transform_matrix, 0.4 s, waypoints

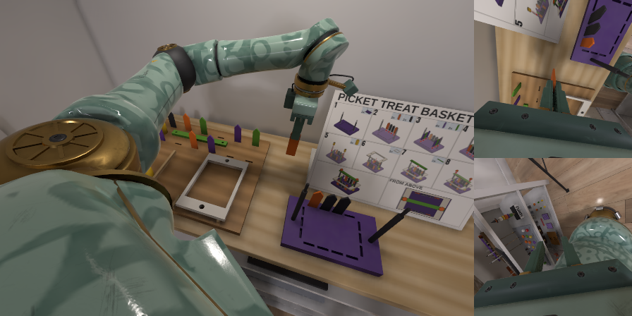R 147 -299 538, 54 37 -76, -69 -32 -65, 34. L 483 307 1024, -1 1 -100, -81 -58 1, 4. Base. Head 54 47. Camera 115 64 1370, 40 55 -73, 81 -59 0
right matrix: 0.483 -0.693 0.535 0.147 -0.872 -0.319 0.372 -0.299 -0.087 -0.646 -0.758 0.538; gripper: 0.034
left matrix: 0.581 -0.814 -0.012 0.483 -0.814 -0.581 0.007 0.307 -0.013 0.006 -1.000 1.024; gripper: 0.004
base: 0.000 0.000 0.000
head: 0.938 0.816

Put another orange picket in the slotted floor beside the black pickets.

right matrix: 0.483 -0.693 0.536 0.147 -0.871 -0.319 0.372 -0.298 -0.087 -0.646 -0.758 0.538
left matrix: 0.584 -0.812 -0.011 0.519 -0.812 -0.584 0.006 0.158 -0.012 0.006 -1.000 1.024; gripper: 0.000
